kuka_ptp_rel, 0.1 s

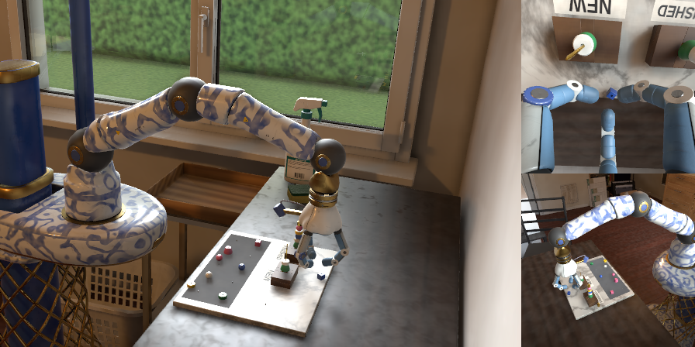R joints 7 52 6 57 -5 72 -68, 662 -45 52, -1 0 -100, 40 92 0, 26, tips 0 -21 132, 18 10 132, -18 10 132. Torso joints 535. Base. Camera 912 -1183 731, -30 88 -38, 94 35 6

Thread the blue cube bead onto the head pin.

PTP_REL {A1 -0.37, A2 1.40, A3 -0.21, A4 -1.62, A5 0.09, A6 0.43, A7 1.02}
GRIP(25.8)
